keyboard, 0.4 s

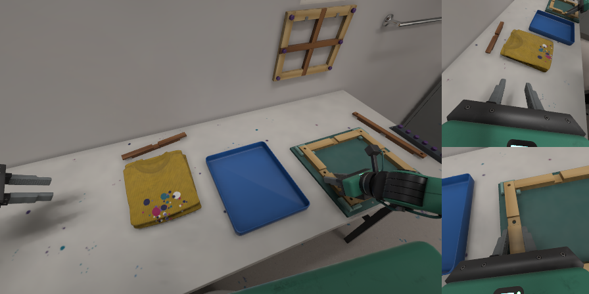R 366 543 377, -24 72 65, 94 0 35, 29. L -434 430 267, 61 68 41, 57 -1 -82, 43. Base. Camera 572, 0 72 69, 100 0 0

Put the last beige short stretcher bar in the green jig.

R> f2 s1 x28
